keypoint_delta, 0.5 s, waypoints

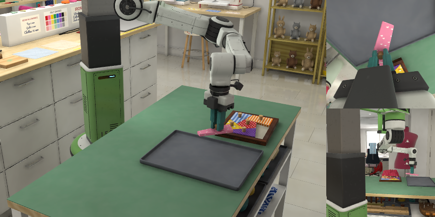R 194 614 1321, 0 100 0, -70 0 71, 15. Base. Camera 711, 0 38 92, 100 -1 0

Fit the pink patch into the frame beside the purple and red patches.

R620501582495499522505499481 B500500500
